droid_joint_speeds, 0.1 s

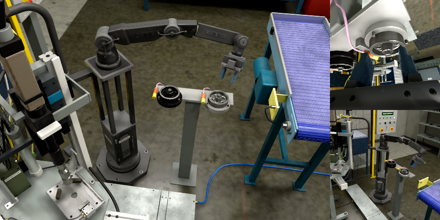R joints -53 75 30 -24 91 125, 449 402 161, 17 -45 -88, 93 36 0, 47. Camera 1111 -502 1056, -54 43 -72, 60 80 2

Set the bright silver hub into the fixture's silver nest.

[0.02, 0.05, 0.20, -0.42, 0.07, 0.08, 0.50]
